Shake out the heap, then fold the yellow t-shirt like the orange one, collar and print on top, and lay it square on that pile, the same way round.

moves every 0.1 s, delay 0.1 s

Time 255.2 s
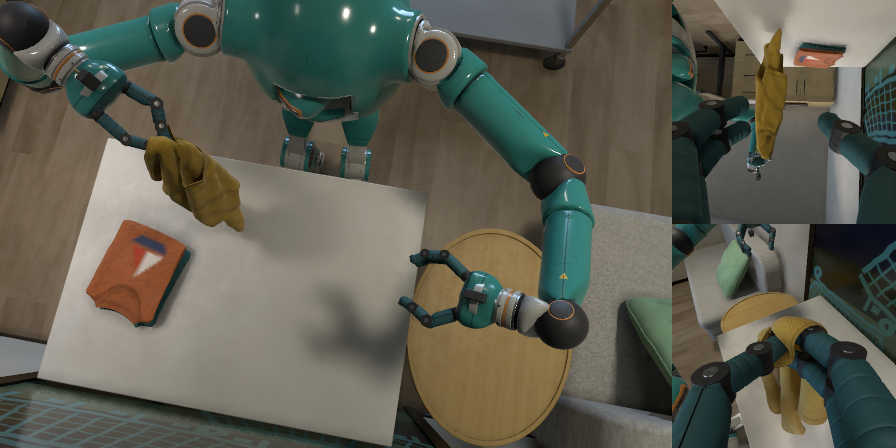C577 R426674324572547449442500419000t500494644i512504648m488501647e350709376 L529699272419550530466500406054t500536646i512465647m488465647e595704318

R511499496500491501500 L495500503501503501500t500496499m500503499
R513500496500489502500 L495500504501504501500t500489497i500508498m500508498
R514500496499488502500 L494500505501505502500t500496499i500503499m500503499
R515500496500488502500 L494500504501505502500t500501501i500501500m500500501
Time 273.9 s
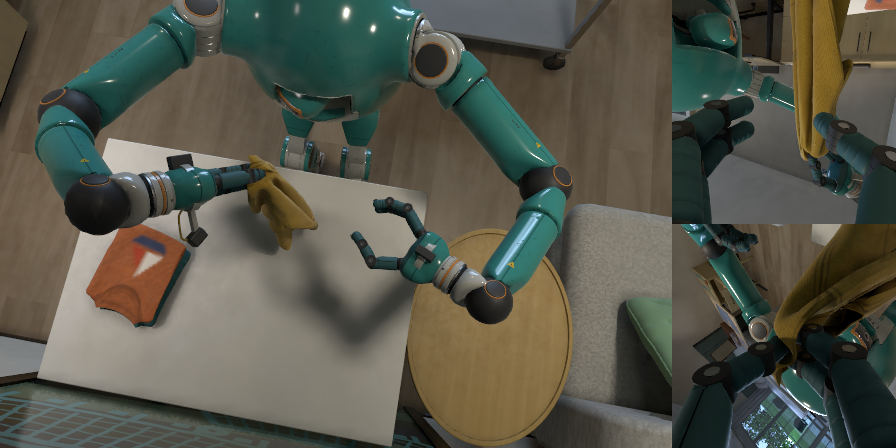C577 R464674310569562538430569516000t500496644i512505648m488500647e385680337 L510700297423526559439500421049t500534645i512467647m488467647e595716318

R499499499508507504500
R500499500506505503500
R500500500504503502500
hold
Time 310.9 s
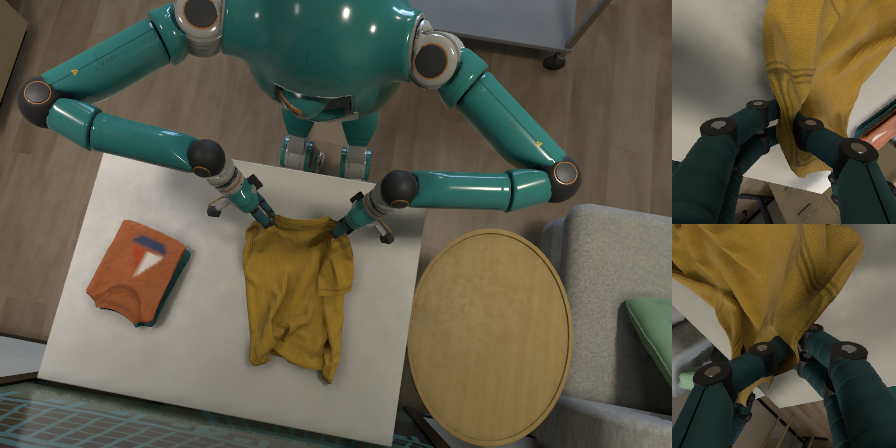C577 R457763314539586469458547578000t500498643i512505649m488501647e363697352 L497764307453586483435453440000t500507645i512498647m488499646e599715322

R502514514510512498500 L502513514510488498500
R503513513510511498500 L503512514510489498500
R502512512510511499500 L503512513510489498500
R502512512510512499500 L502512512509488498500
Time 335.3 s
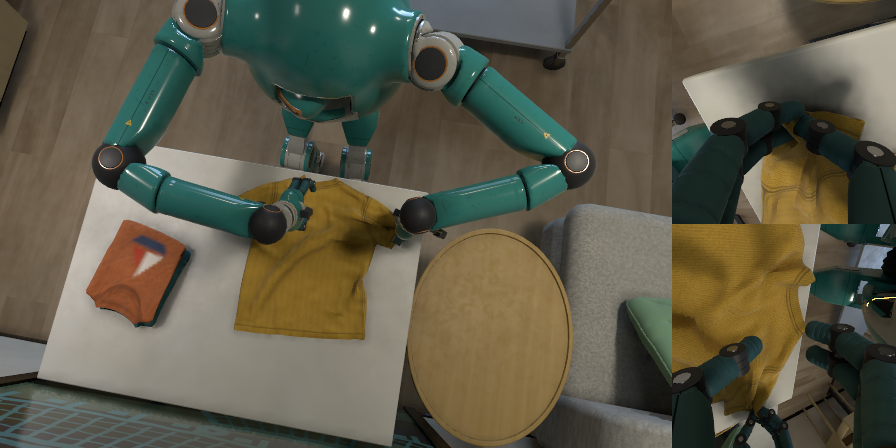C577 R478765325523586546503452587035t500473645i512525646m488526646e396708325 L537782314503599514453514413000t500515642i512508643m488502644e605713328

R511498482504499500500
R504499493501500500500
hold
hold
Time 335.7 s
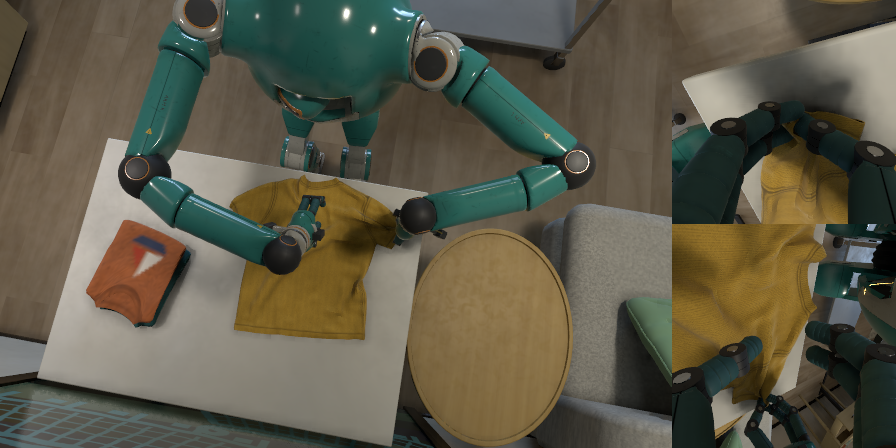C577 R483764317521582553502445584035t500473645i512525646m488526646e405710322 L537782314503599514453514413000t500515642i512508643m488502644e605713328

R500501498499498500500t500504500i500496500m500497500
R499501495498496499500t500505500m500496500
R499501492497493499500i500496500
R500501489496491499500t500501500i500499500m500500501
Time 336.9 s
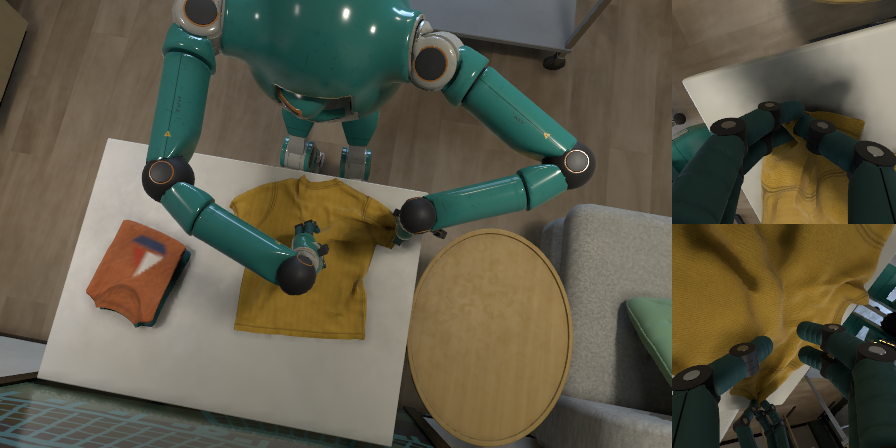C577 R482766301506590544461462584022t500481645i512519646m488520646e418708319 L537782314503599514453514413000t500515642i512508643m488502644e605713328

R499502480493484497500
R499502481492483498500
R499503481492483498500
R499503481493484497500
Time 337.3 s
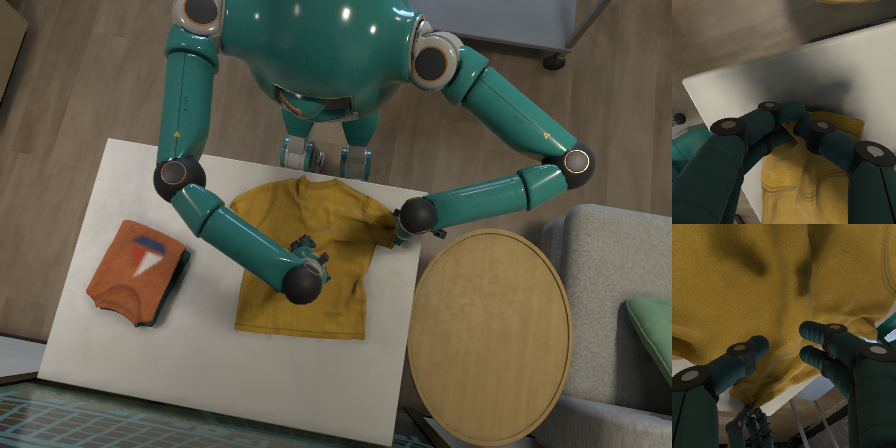C577 R481767292501594535440472575025t500479646i512520647m488521647e423707319 L537782314503599514453514413000t500515642i512508643m488502644e605713328

R499502481493484497500
R499502480493484498500
R499503480493484498500
R499503480493484497500
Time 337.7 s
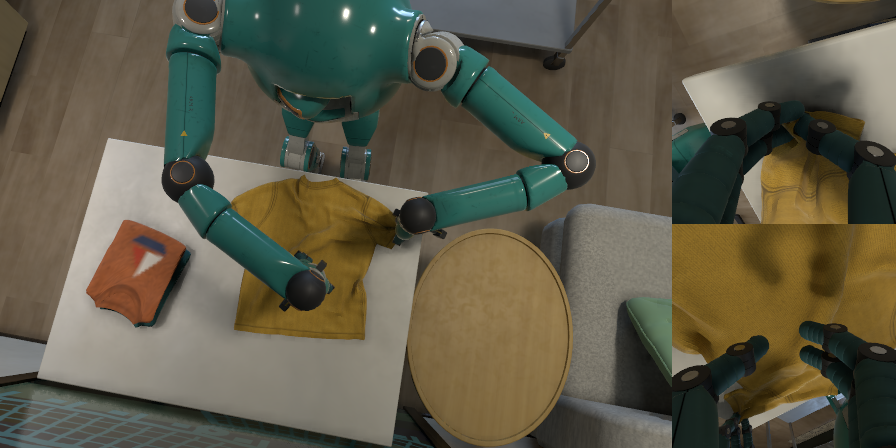C577 R481769284497596526422481560025t500479646i512520647m488521647e427707319 L537782314503599514453514413000t500515642i512508643m488502644e605713328

R499502481493484497500
R498502481493484498500
R498502481492484497500
R498503481493484497500
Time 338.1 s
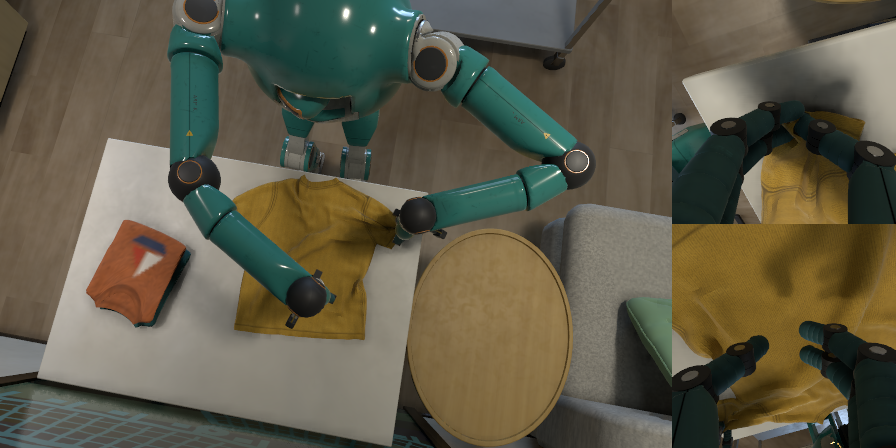C577 R480770275496599516409490541025t500479646i512520647m488521647e430707319 L537782314503599514453514413000t500515642i512508643m488502644e605713328

R498503481493484498500
R499503481493485498500
R499502484494487498500
R499502487495489498500
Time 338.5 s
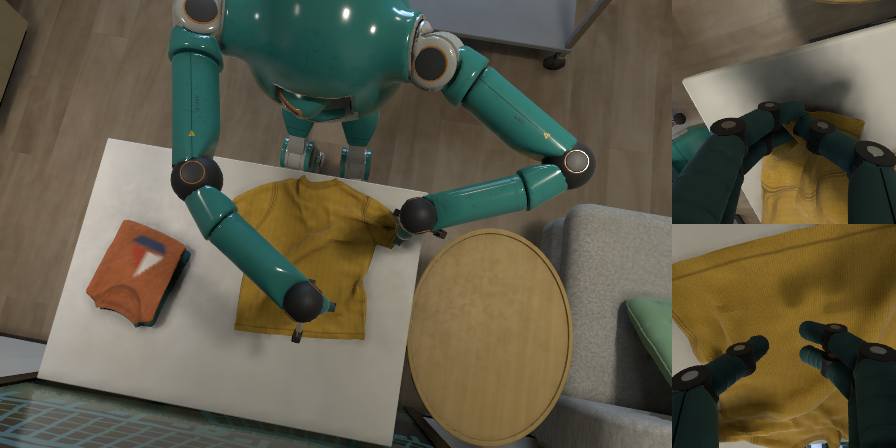C577 R480771267498600505402497519025t500479646i512520647m488521647e431707319 L537782314503599514453514413000t500515642i512508643m488502644e606713328

R499501490496492498500
R499500494498495499500
R500500497
hold
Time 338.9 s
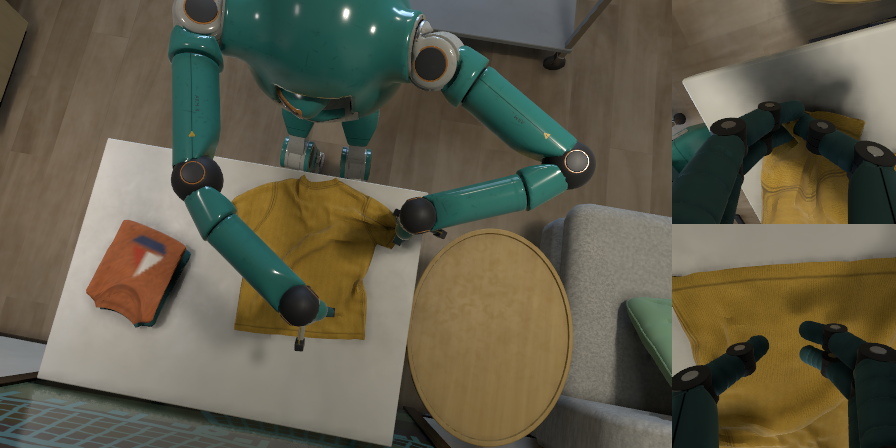C577 R479772262500600500400500507025t500479646i512520647m488521647e431707319 L537782314503599514453514413000t500515642i512508643m488502644e606713328

R500500500
hold
hold
L499500500 B500501500
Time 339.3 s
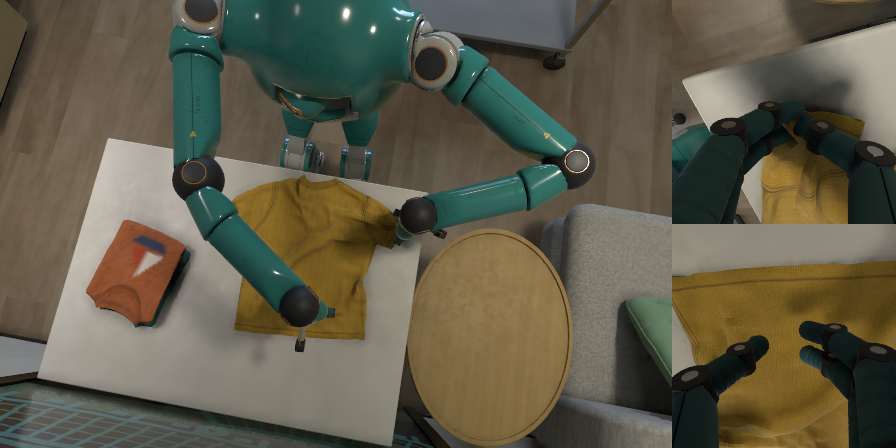C577 R480772262500600500400500506025t500479646i512520647m488521647e431707319 L537782314503599514453514413000t500515642i512508643m488502644e606713328

L498500501 B500503500
L496500502 B501505500
L495500503e496499496 B502506500
L493501503 B502508500
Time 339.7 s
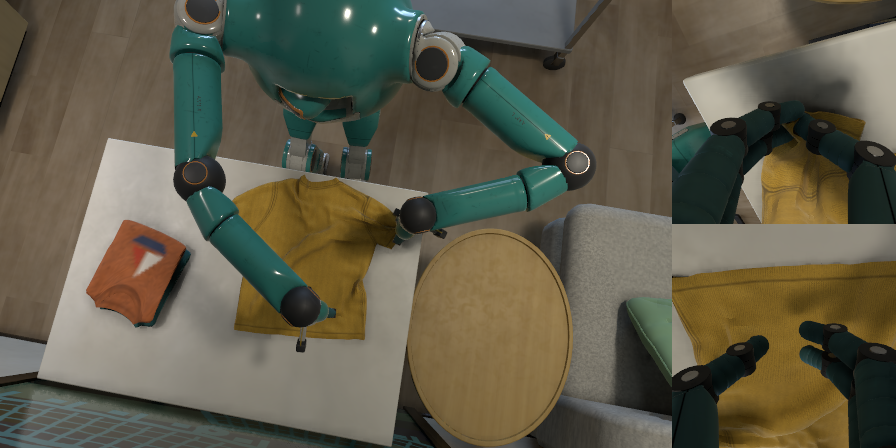C577 R480771262500600500400500506025t500479646i512520647m488521647e432707319 L537782314503599514454513412000t500515642i512508643m488502644e606714327

L490500503 B502509500
L490500504 B502511500
L489500504 B502512500
L488500505 B503514500
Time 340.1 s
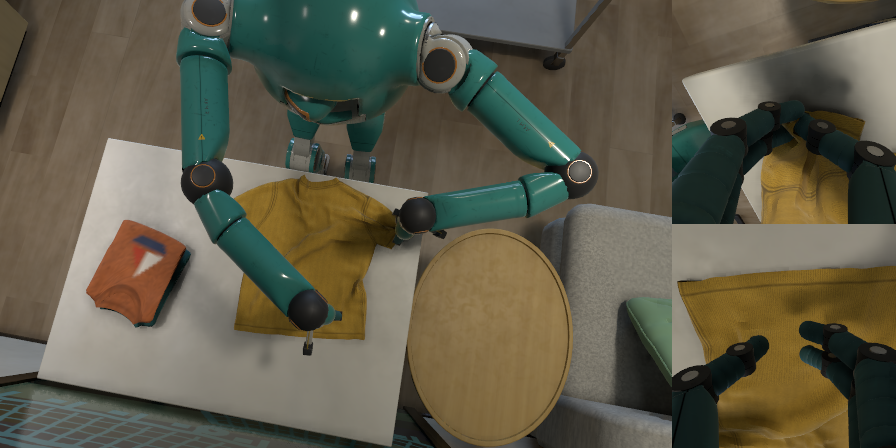C577 R484772260500600500400500506025t500479646i512520647m488521647e436707317 L537782314503599514453514413000t500515642i512508643m488502644e607715323

L487500505 B503514500
L486500505 B503515500
L485500506 B503516501
L485500506 B503516501
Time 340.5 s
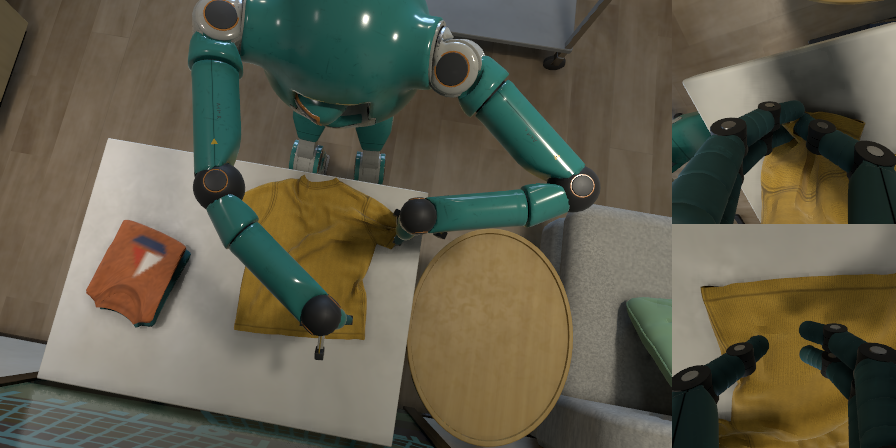C577 R490772258500600500400500506025t500479646i512520647m488521647e442707315 L537782314503599514454514413000t500515642i512508643m488502644e609718317

L485501506 B503516500
L484500506 B503516500
L485500506 B504516500
L486500505 B504515500
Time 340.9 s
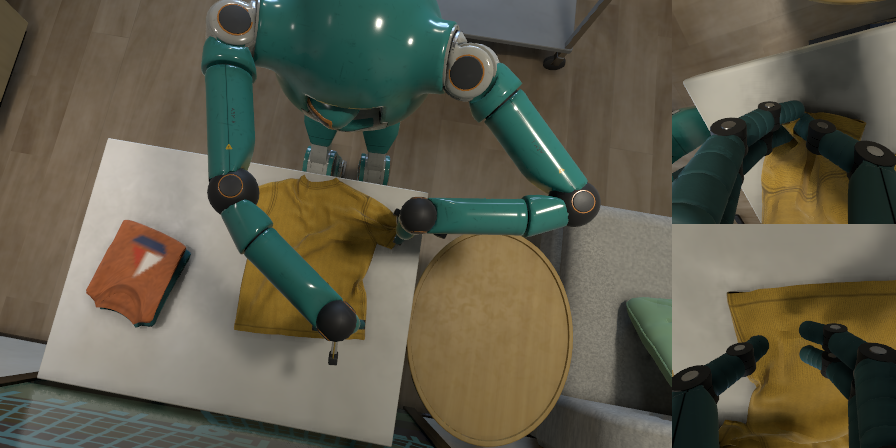C577 R497772256500600500400500506025t500479646i512520647m488521647e449707312 L537782314503599514454514412000t500515643i512508643m488502644e610721311

L486500505 B503515500
L487500505 B502514500
L488500505 B502513500
L490500504 B503511500
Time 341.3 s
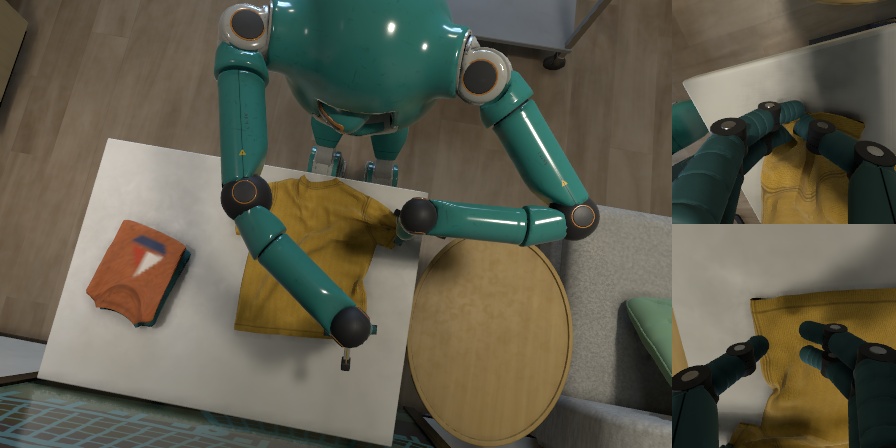C577 R503772253500600500400500506025t500479646i512520647m488521647e455707310 L537782314503599514454514412000t500515642i512508643m488502644e610724305

L490500504 B503510500
L491500503 B502509500
L493500503 B501507500
L496499502 B501505500
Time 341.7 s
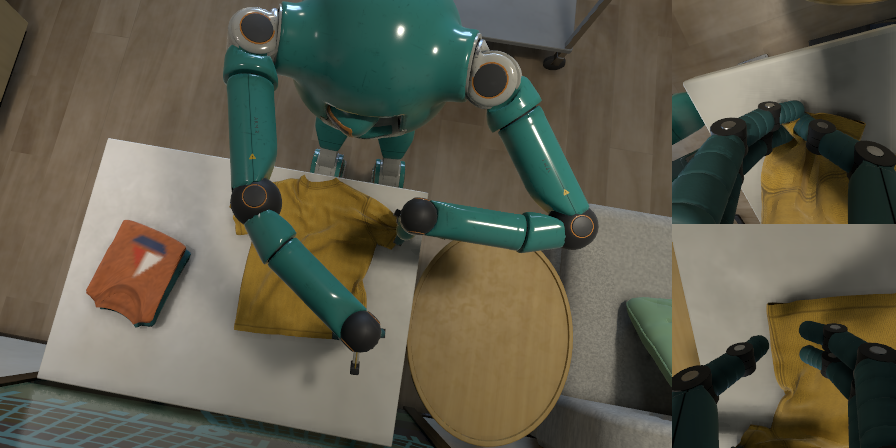C577 R507772251500600500400500506025t500479646i512520647m488521647e459707308 L537782314503599514454514413000t500515642i512508643m488502644e610726301

L496500501 B501504500
L497500500
hold
hold
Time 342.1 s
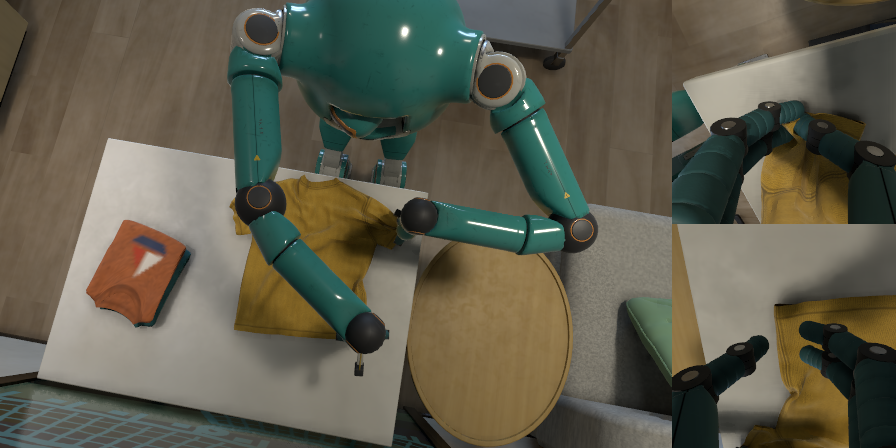C577 R509772251500600500400500506025t500479646i512520647m488521647e461707308 L537782314503599514454514413000t500515642i512508643m488502644e610726300

hold
R500503500
R501506500
R501510501
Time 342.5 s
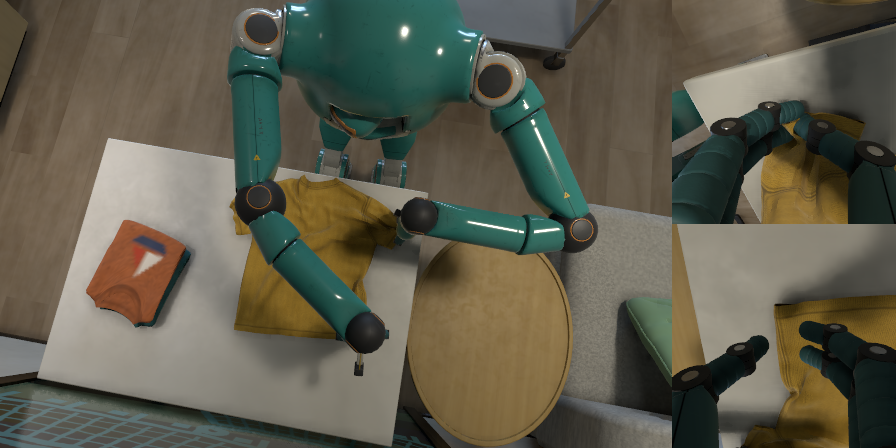C577 R509772251500600500400500506025t500479646i512520647m488521647e461707308 L537782314503599514454514412000t500515642i512508643m488502644e610726300

R501513501500501500500
R501515501
R502515501500501500500
R502515501
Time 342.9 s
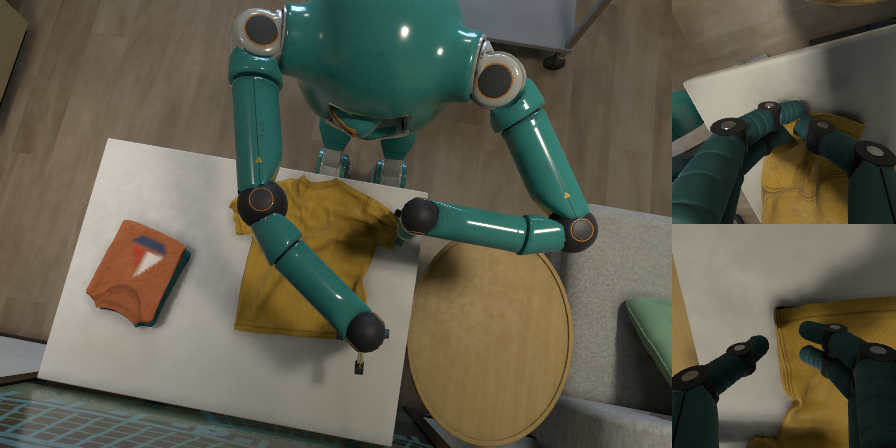C577 R509777251500600500400500507025t500479646i512520647m488521647e461710308 L537782314503599514454514412000t500515642i512508643m488502644e610726300

R502514501499501500500
R501511501
R501508501
R500504501
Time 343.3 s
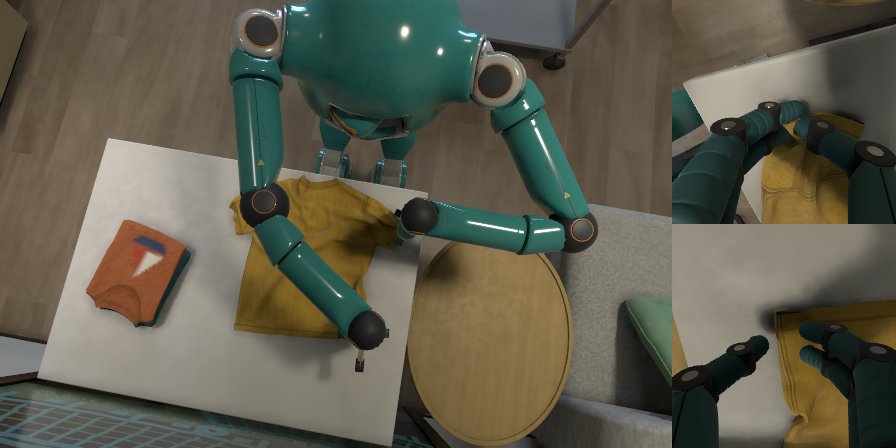C577 R510783252500600500400500508025t500479646i512520647m488521647e462713308 L537782314503599514454514412000t500515642i512508643m488502644e610726300

hold
hold
hold
R500503499
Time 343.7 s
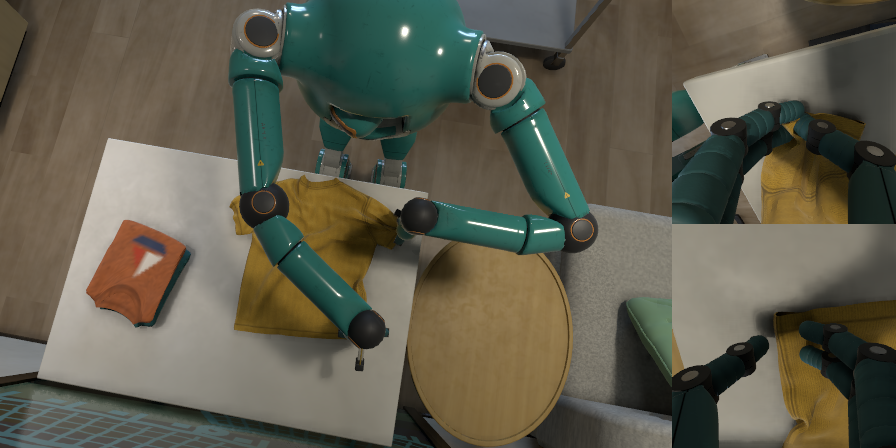C577 R510784252500600500400500508025t500479646i512520647m488521647e461714308 L537782314503599514454514412000t500515642i512508643m488502644e610726300

R500506499
hold
hold
hold
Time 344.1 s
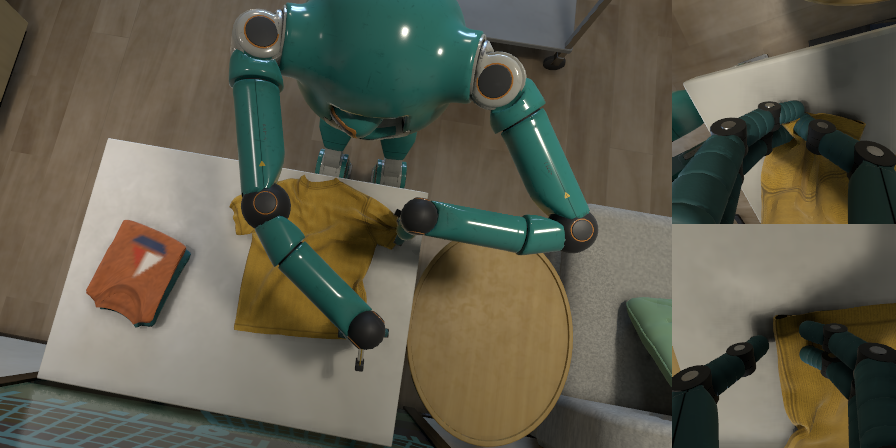C577 R510785252500600500400500508025t500479646i512520647m488521647e462715308 L537782314503599514454514412000t500515642i512508643m488502644e610726300

R500501500
R500502500
hold
R500501500
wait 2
R500501500
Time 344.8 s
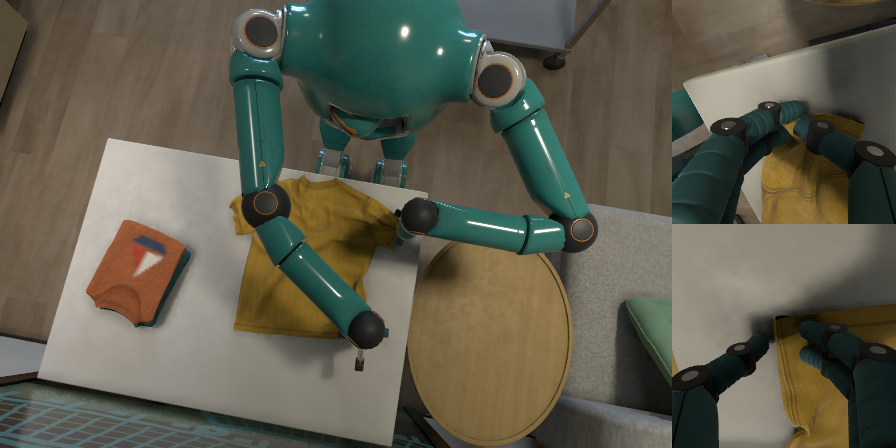C577 R510786252500600500400500508025t500479646i512520647m488521647e462715308 L537782314503599514454514412000t500515642i512508643m488502644e610726300

R500502500
R500502500
hold
hold
R501502500501500505500t500505500i500495500m500494500
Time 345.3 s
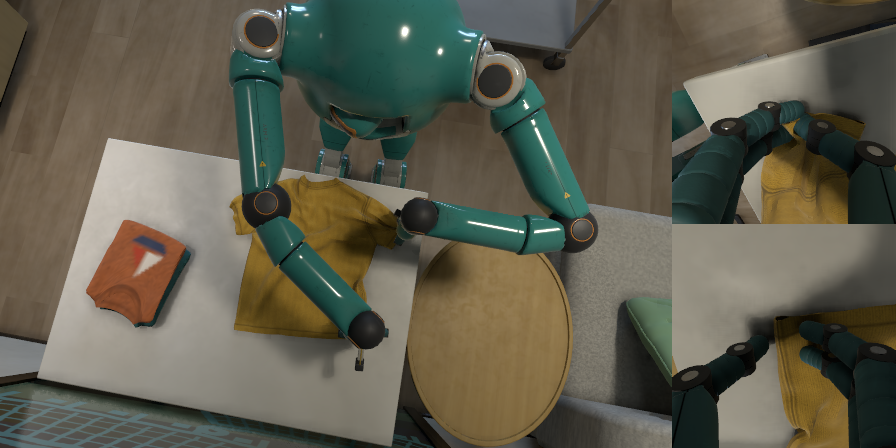C577 R510786252500600500400500508025t500479646i512520647m488521647e462715308 L537782314503599514454514412000t500515642i512508643m488502644e610726300

R501503500502500509500
Rt500505500i500495500m500495500
R500502501t500505500i500495500m500494500
R497502501500500501500t500505500i500495500m500494500
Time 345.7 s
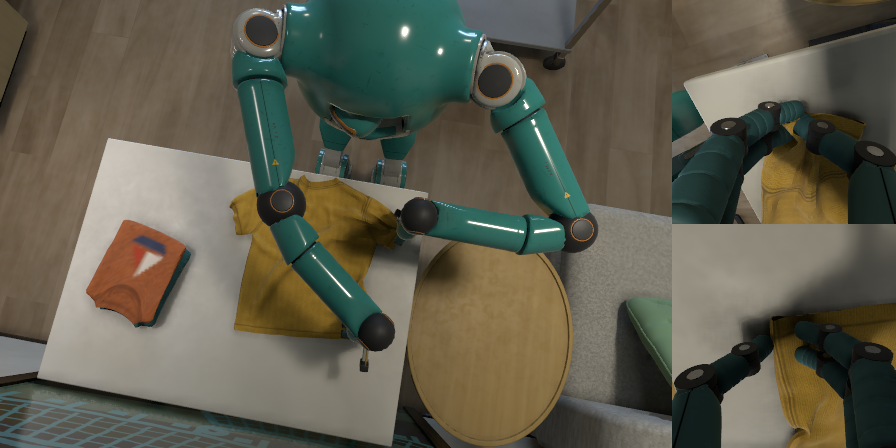C577 R510787252492600501401492508015t500483645i512516647m488516647e469715309 L537782314503599514454514412000t500515642i512508643m488502644e610726300

Rt500505500i500495500m500494500
R498502500t500505500i500495500m500494500
Rt500505500i500495500m500494500
R499502500t500505500i500495500m500494500
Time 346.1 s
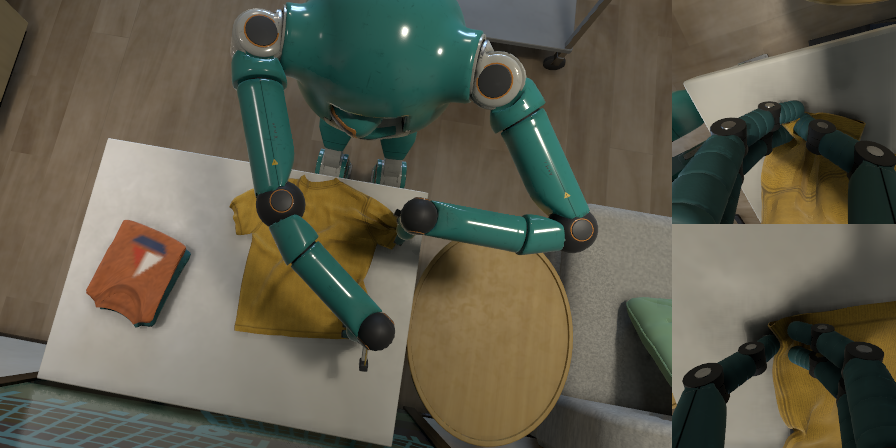C577 R509787252491600501401491508005t500489646i512511647m488510647e469715309 L537782314503599514454514412000t500515642i512508643m488502644e610726300

R499502500t500505500i500494500m500494500
Rt500506500i500494500m500493500
R499502501t500507499i500493499m500499499
Rt500509496i500493497m500492497
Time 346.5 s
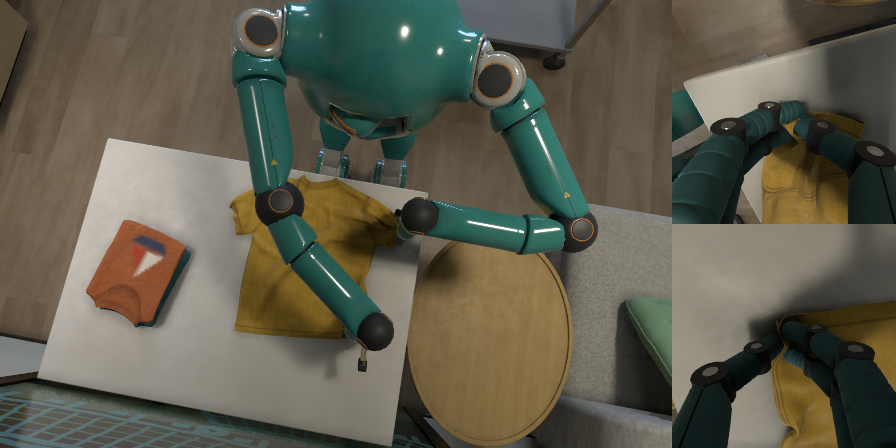C577 R509786252491600501401491508000t500491647i512507648m488506648e468715309 L537782314503599514454514412000t500515642i512508643m488502644e610726300

R499503500t500521488i500483491m500482491
R499503500t500531480i500475486m500474486
Rt500533477i500473484m500472484
hold
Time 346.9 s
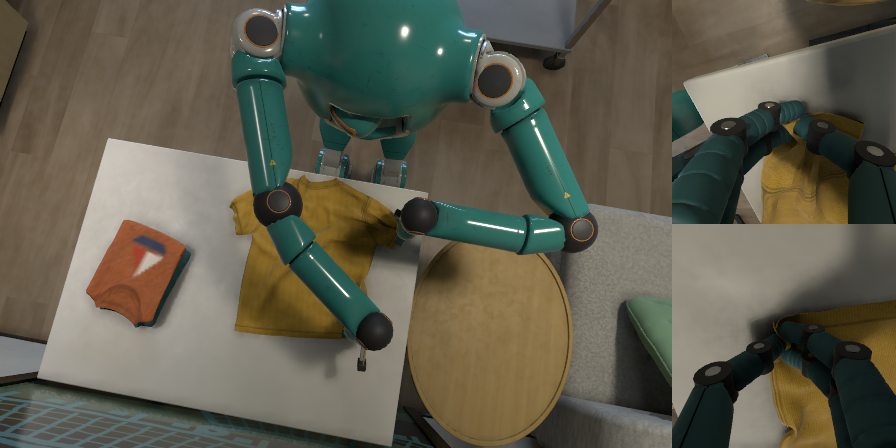C577 R508787252491600501401491508000t500494646i512504647m488504647e467715309 L537782314503599514454514412000t500515642i512508643m488502644e610726300

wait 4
R500501500 L499498500
R500500500500501499500 L498496500
R500498500500501498500 L497492500499499499500
R499496499 L496489500499498499500
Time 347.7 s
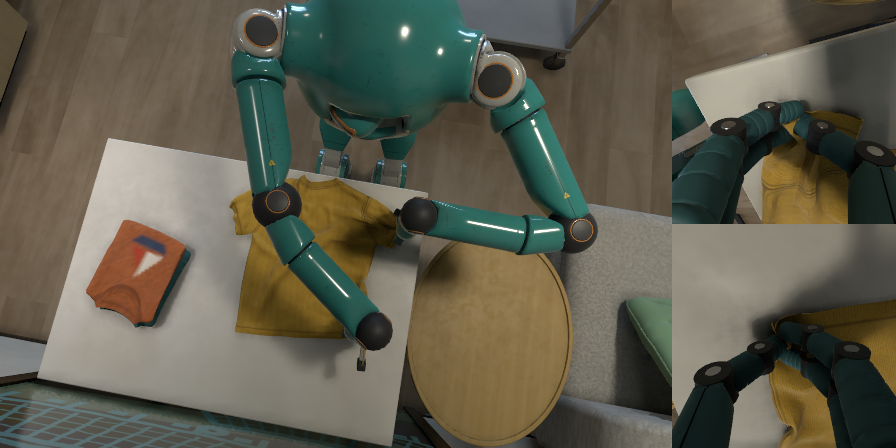C577 R509786252492600501401492509000t500494646i512504647m488503647e467715309 L537781314503599514454514412000t500515642i512508643m488502644e610726299

R498493499500500498500 L493486500499498499500
R498492499499500497500 L491485501499498498500
R498492499499500497500 L489485501499498498500
R496492499500501497500 L487485502499497498500
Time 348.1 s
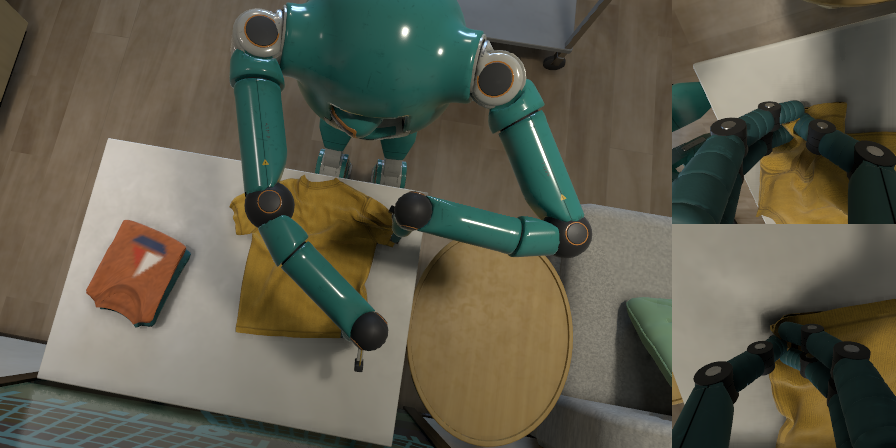C577 R508784252495600500401495509000t500495646i512504647m488503647e464714308 L534775314505599512457513411000t500515642i512508643m488502644e606723297

R496492499500501497500 L486486502498497498500
R495493499500500497500 L486487502498497498500
R495494500499500496500 L484488502498496498500
R493494499499501495500 L481489502498496498500e474485491
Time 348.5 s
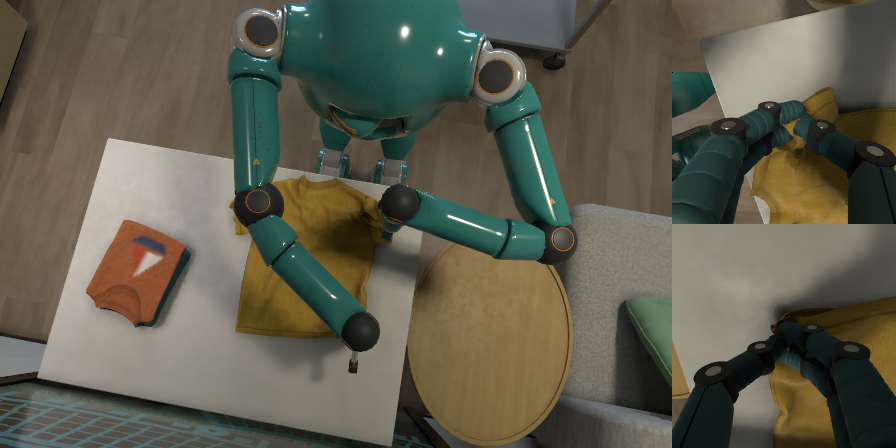C577 R506780251500600500400500509000t500495646i512504647m488503647e459712308 L528769315507599510461512409000t500515642i512508643m488502644e597721293

R491494499499501494500 L479489503497495497500e471477491
R489493498500501494500 L477489503497495497500e468479492
R488493498500501494500 L476490503497495497500e466481494
R488496499499501494500 L475492503497495497500e466480496
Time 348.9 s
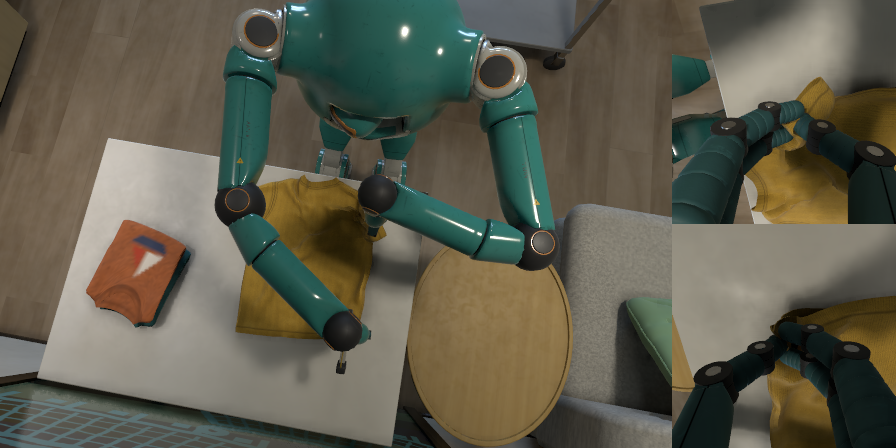C577 R502778251508600499401508511000t500495646i512504647m488503647e451711308 L519764316511599507468510406000t500515642i512508643m488502644e585713289

R488495499499501495500 L475492503497495497500e466482498
R488497500499501495500 L475495504497495497500
R489499500499501495500 L476499504497495497500
R490499499499501494500 L476500504497495497500
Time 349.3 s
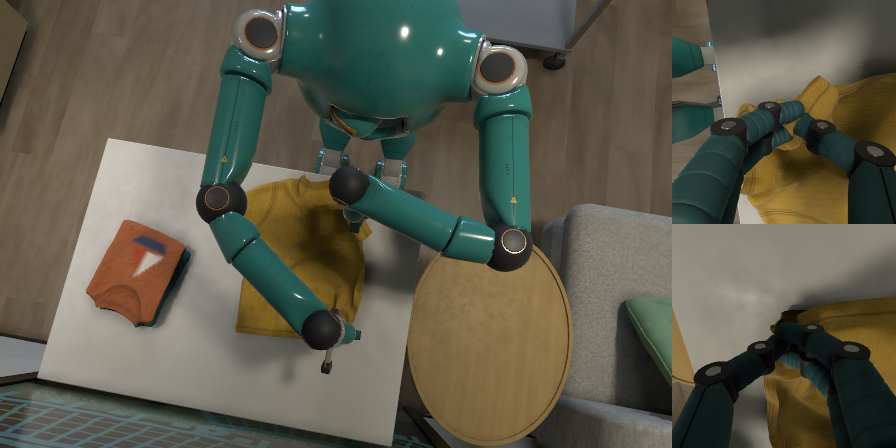C577 R498776251516599498402516512000t500495645i512504647m488503647e442712309 L508761318515599503476507403000t500515642i512508643m488502644e570707288

R490501500500500494500 L477503504497495497500e470490504
R490501500499501494500 L476505503497495497500e469485506
R491502500499501495500 L476508503497495498500e470490507
R490504500499501495500 L477510504497495498500
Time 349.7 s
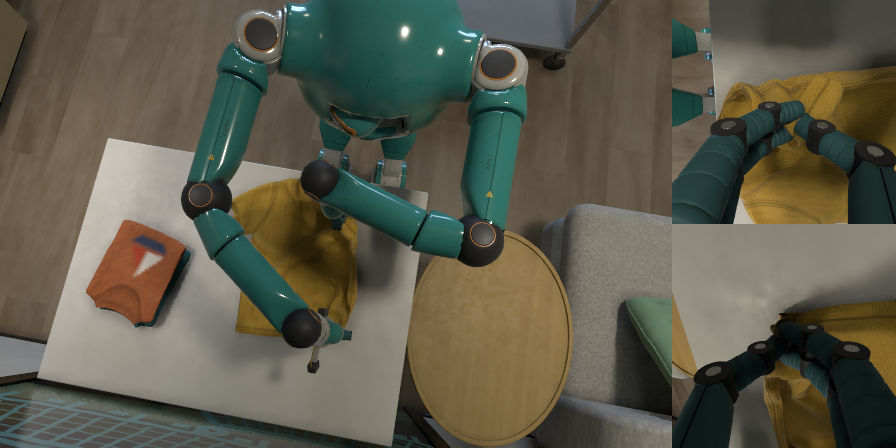C577 R494776250524597496404525513000t500495645i512504647m488503647e434713311 L498763319520598500483504401000t500515642i512508643m488502644e557703290

R491503500499501494500 L478511504497495497500
R491503501499501494500t500531479 L479511503497495497500
R492503501499500495500 L481511503497495497500
R492505501500500495500 L483512503497496498500
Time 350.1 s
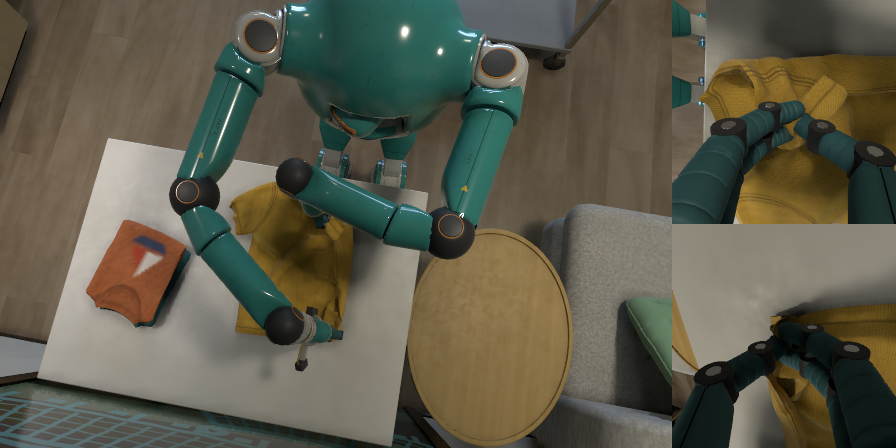C577 R490778251532595495407533514000t500495645i512504647m488502647e428716313 L489768320524597498491500400000t500515642i512508643m488502644e544703293

R494505500500501496500 L484513503497496498500
R494505501499501497500 L485514503498497498500
R494505501499500497500 L487515502498497499500
R494506501500500497500 L489516502498497499500
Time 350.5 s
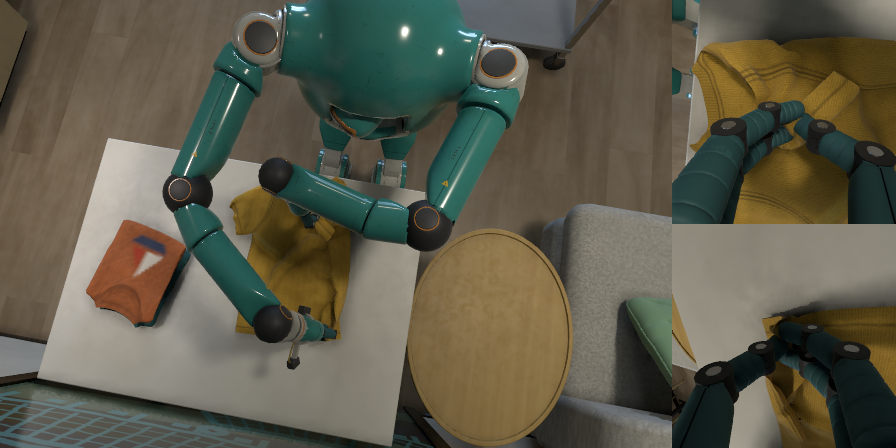C577 R488780251537593493409538514000t500495645i512504647m488502646e423718315 L482773322528596496496497400000t500515642i512508643m488502644e535706297

R496506501500501497500 L491515502498498499500
R497504500499501497500 L493512501499498499500
R498504500 L496509501
R498503500500500499500 L497506500499499500500
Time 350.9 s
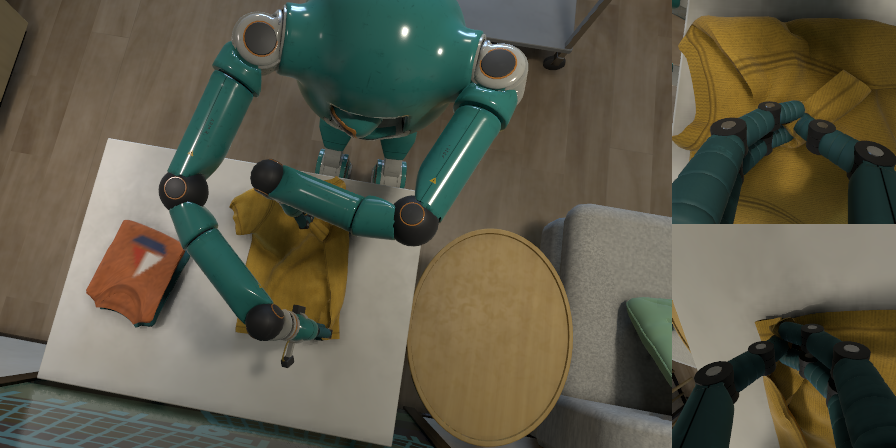C577 R486782251541591493411542515000t500496645i512504647m488502646e420721317 L478779322530595495500495400000t500515642i512508643m488502644e530710300

hold
L499500501500500500500
L500500500
L500500500
hold
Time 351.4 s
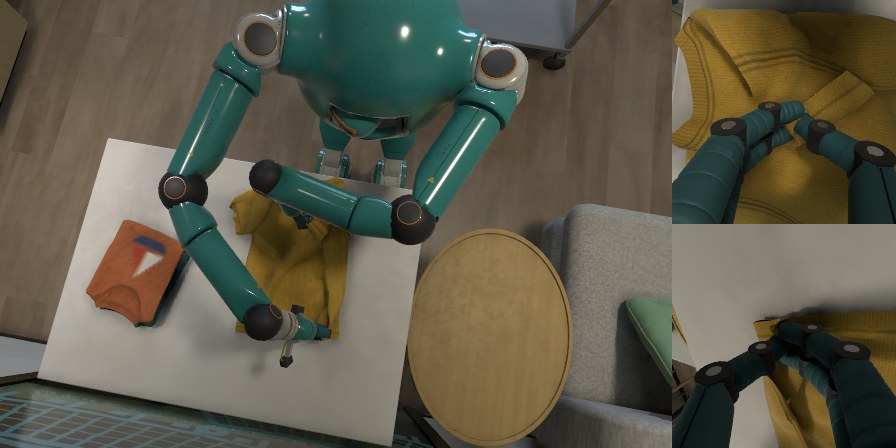C577 R486782251542591493411543515000t500496645i512504647m488502646e420721318 L478780322530595495500495400000t500515642i512508643m488502644e529710301

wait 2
R498499500 L502500500
R495498500 L503499500
R492497500 L505499500
R491497501500500499500 L506499500500500499500
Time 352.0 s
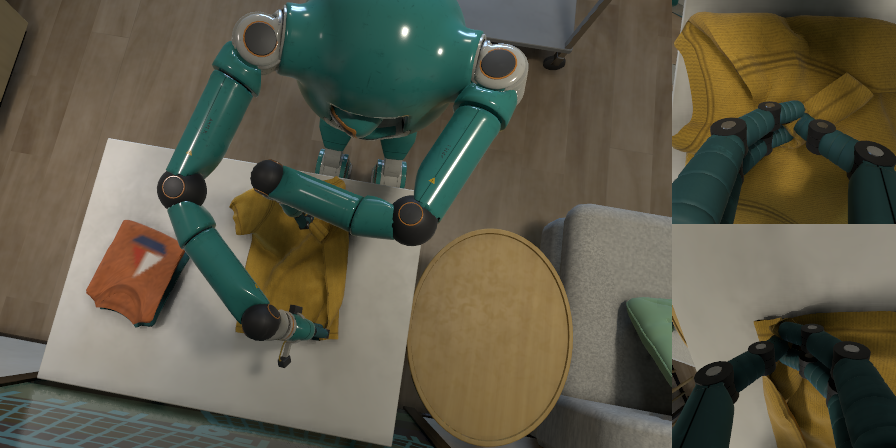C577 R484782251542591493411542515000t500496645i512504647m488502646e419721318 L479780322530595495500495400000t500515642i512508643m488502644e530710300

R491499501499500497500 L506500499500500498500
R492500501499500495500 L506500500499500497500
R494502501499500494500 L505501500499500496500
R495502501499500494500 L504501500500500496500
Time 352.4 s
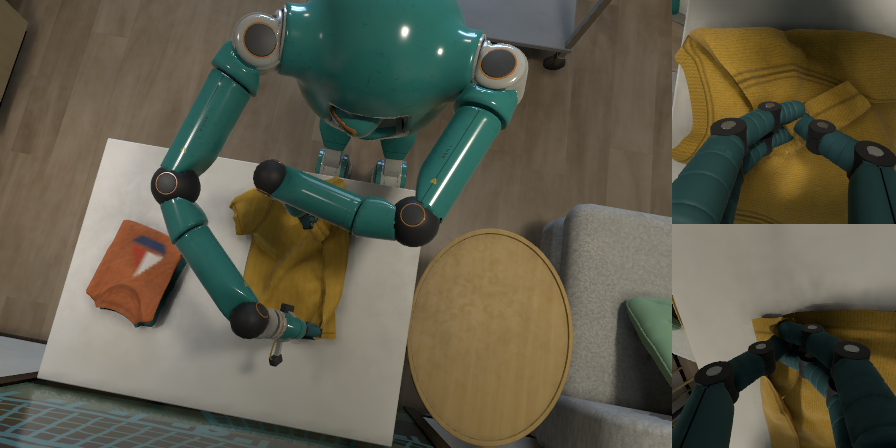C577 R481781252547588492413547515000t500496645i512504647m488502646e416722320 L481780322533594494500494400000t500515642i512508643m488502644e531710300

R496503501499500495500 L503502500500500497500
R498503500500500496500 L502502500499500498500
hold
hold
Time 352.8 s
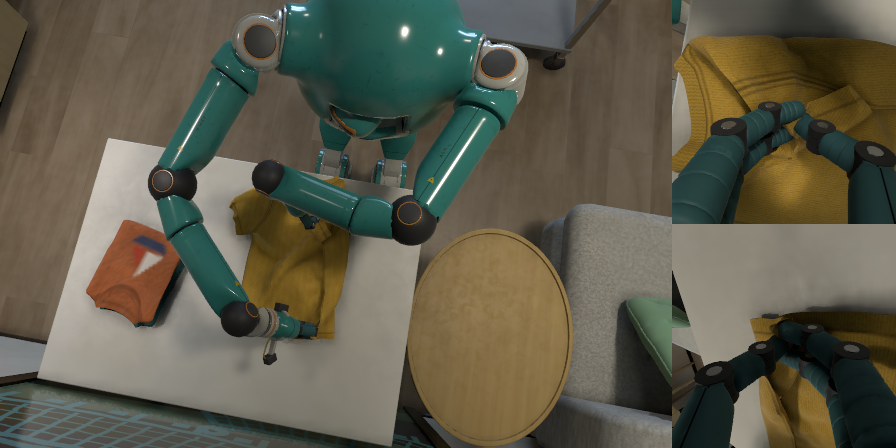C577 R480782252552585491416553514000t500496645i512504647m488502646e413725322 L483780322537593494499493400000t500515642i512508643m488502644e530710301

hold
hold
Ri500475485m500476485 L498500501i500515490m500519488
Rt500520487i500484491m500485491 L496500501t500483492i500505495m500510493
R500499500t500500496i500502497m500503497 L495499501t500496499i500486502m500492500
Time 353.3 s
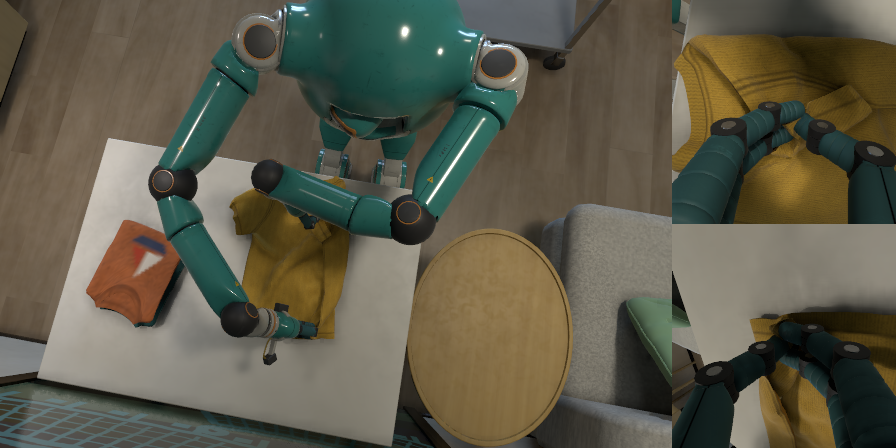C577 R480782252552585491416553514000t500496645i512504647m488502646e413725322 L482780322537593493499493400000t500515642i512508643m488502644e529710301

Rt500485500i500515500m500516500 L496499501t500506502i500477503m500479502
R500499500t500482501i500517500m500519500 L496500501t500509503i500473504m500478502
R500499500t500482502i500516501m500517501 L495500501t500510503i500478503m500482502
R500498500t500493501i500507501m500508501 L494500501t500504502i500489502m500492501
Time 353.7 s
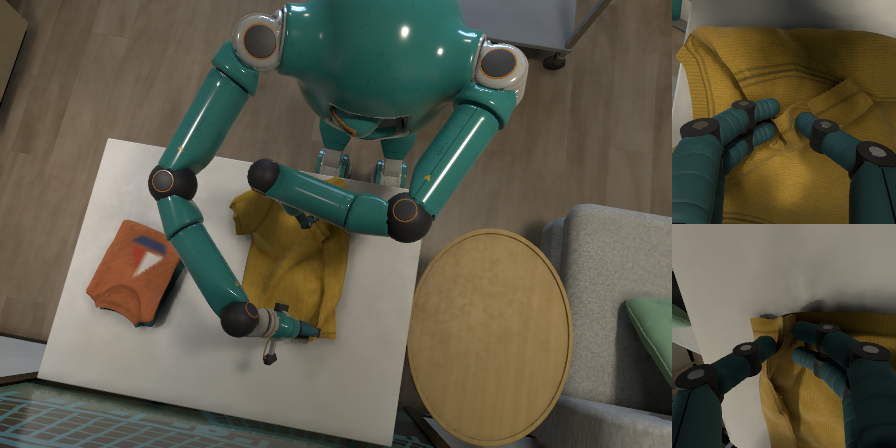C577 R480782252552585491416553514018t500482645i512517646m488517646e413725322 L480780323537593493500493400019t500520644i512485646m488483646e528710302

R500498501i500501500m500502500 L495499500i500497501m500498501
R500497501i500499500m500499500 L495498500i500501500m500501500
R499496500t500501500 L494496500
R498495500 L494495500
